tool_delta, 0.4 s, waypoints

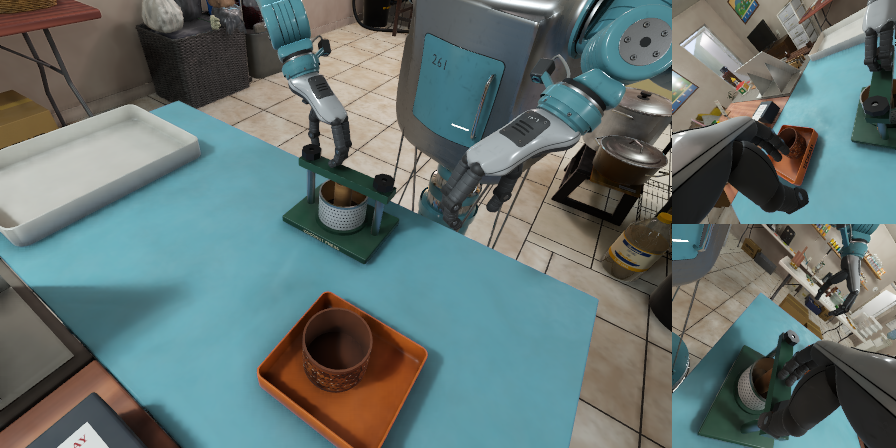R 3 370 590, -1 100 0, 63 1 -78, 52, tips 17 12 124, 21 79 125, 4 79 126. L 199 300 356, 0 100 0, 92 0 39, 52, tips 15 -13 125, 21 -80 125, 4 -81 125. Base. Camera 517, 4 69 72, 100 -6 0

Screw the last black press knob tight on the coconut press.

R481483499500500500497t499503500i500500500m500500500 L501500500t500500500i500500500 B500500500
